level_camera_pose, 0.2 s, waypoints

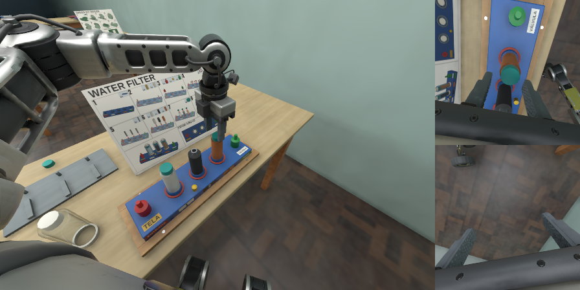R 490 236 89, 0 100 1, 17 -1 99, 110. L -9 300 348, 0 100 1, 63 1 -78, 50. Base. Head 15 46. Camera 465, 0 72 70, 100 0 0
R623559272500600501517499599110 L498575337500600501563501422050 B500500500 E500500

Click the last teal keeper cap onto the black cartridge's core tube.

R623559272500600500517500599110 L475571330500600501562501422050 B499500500 E496497
